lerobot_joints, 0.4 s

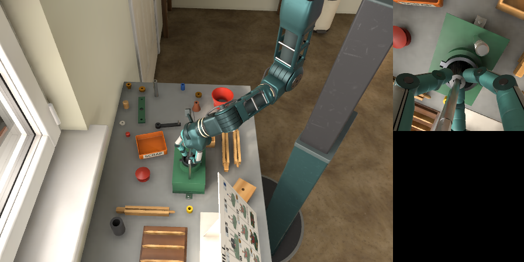R joints -80 -15 109 -43 -67 -120, 218 249 133, 16 4 -99, -88 -45 -17, 17, tips 0 -18 152, 14 8 152, -14 8 152. Torso joints 831. Base. Camera -158 759 1042, 36 -52 -78, -80 -60 3
{"j1.pos": -79.6, "j2.pos": -14.8, "j3.pos": 108.7, "j4.pos": -42.6, "j5.pos": -66.8, "j6.pos": -120.2, "grip.pos": 11, "thumb_x.pos": 0.0, "thumb_y.pos": -18.0, "thumb_z.pos": 151.8, "index_x.pos": 13.7, "index_y.pos": 7.9, "index_z.pos": 152.2, "middle_x.pos": -13.8, "middle_y.pos": 8.0, "middle_z.pos": 152.0, "t1.pos": 830.5, "forward.pos": 0.0, "left.pos": 0.0, "turn_left.pos": 0.0}

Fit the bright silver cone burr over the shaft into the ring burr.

{"j1.pos": -79.7, "j2.pos": -14.8, "j3.pos": 108.1, "j4.pos": -42.9, "j5.pos": -66.3, "j6.pos": -119.6, "grip.pos": 10, "thumb_x.pos": 0.0, "thumb_y.pos": -19.1, "thumb_z.pos": 151.8, "index_x.pos": 14.8, "index_y.pos": 8.0, "index_z.pos": 152.3, "middle_x.pos": -14.9, "middle_y.pos": 8.0, "middle_z.pos": 152.0, "t1.pos": 830.6, "forward.pos": 0.0, "left.pos": 0.0, "turn_left.pos": 0.0}
